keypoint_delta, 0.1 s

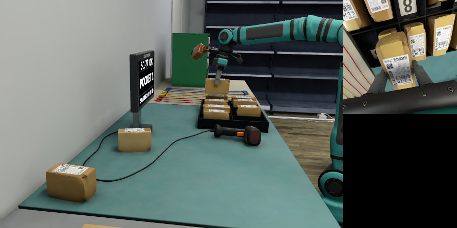R 236 225 1516, -21 98 2, -14 -1 -99, 55. Camera 1219, 0 26 97, 100 -2 0

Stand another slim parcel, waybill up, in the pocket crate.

R508503567499500498500501507
